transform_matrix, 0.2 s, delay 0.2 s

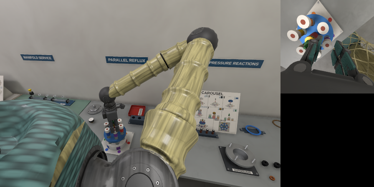R 505 -41 200, -1 0 -100, -94 -34 1, 37. Base. Camera -48 -234 789, 84 4 -54, 3 -100 -4
matrix: 0.345 -0.939 -0.005 0.505 -0.939 -0.345 -0.003 -0.041 0.001 0.006 -1.000 0.200; gripper: 0.037
base: 0.000 0.000 0.000

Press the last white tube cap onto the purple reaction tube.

matrix: 0.346 -0.938 -0.005 0.520 -0.938 -0.346 -0.001 -0.018 0.000 0.005 -1.000 0.278; gripper: 0.077
